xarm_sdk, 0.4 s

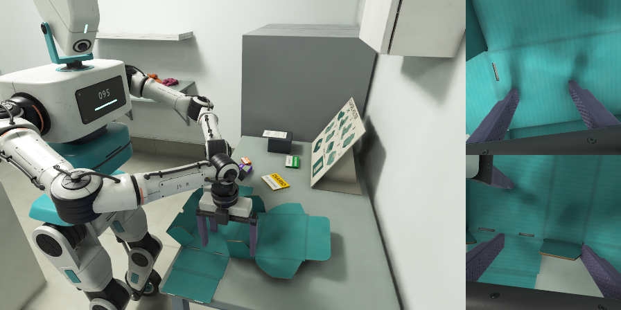R 562 -132 50, 2 5 -100, 100 -1 2, 128. L 487 9 15, 0 0 -100, -2 -100 0, 84. Base. Camera 727 -694 650, -23 85 -47, 97 26 0
right.set_servo_cartesian([562.0, -132.3, 50.1, 178.7, -3.0, 89.3])
right.set_gripper_position(850)
left.set_servo_cartesian([487.4, 8.7, 14.7, -180.0, -0.1, -1.0])
left.set_gripper_position(561)
base.move(0.0, 0.0, 0.0)

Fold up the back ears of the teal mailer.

right.set_servo_cartesian([541.7, -131.5, 73.8, 185.5, -2.9, 89.3])
left.set_servo_cartesian([487.1, 9.0, -5.2, -180.1, 0.1, -1.1])
base.move(-0.2, 0.0, 0.0)
